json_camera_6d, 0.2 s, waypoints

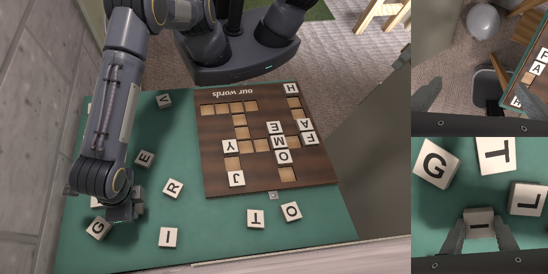R -184 176 579, -1 49 87, -10 -87 49, 41. L 505 -189 536, -1 48 88, -92 33 -20, 110. Base. Camera 615, 1 -48 -88
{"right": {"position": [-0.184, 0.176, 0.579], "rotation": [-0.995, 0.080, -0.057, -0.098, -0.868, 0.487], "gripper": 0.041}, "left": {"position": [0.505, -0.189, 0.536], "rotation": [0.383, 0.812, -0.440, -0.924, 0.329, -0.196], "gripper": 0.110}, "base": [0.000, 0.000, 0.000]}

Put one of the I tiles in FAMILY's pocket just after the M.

{"right": {"position": [-0.183, 0.166, 0.563], "rotation": [-0.995, 0.081, -0.057, -0.098, -0.875, 0.475], "gripper": 0.033}, "left": {"position": [0.505, -0.189, 0.536], "rotation": [0.383, 0.812, -0.441, -0.924, 0.329, -0.196], "gripper": 0.110}, "base": [0.000, 0.000, 0.000]}
